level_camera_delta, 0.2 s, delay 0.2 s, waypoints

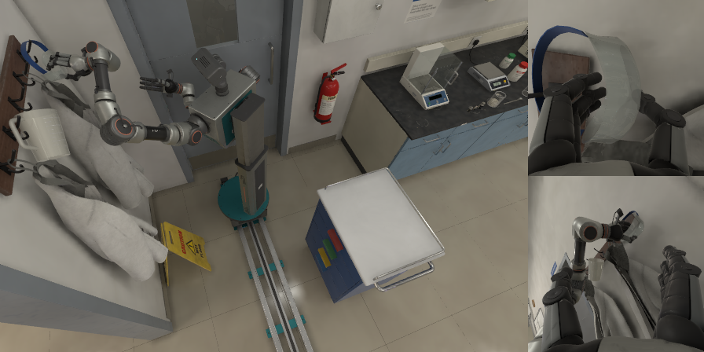R -592 980 1194, -63 -64 -45, -78 46 43, 126, tips 0 -76 145, 23 74 147, 0 74 147, -23 74 147. L -894 788 1038, -99 14 -8, 13 98 11, 36, tips 0 33 145, 23 -29 146, 0 -21 146, -23 -30 146. Base. Camera 2361, 0 85 53, 100 0 0

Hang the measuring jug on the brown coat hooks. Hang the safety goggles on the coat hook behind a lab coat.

R501499501500500500500t500500500i500501499m500499500r500500500 L496514499500500500486t500479495i500511497m500511496r500511498 B500500500
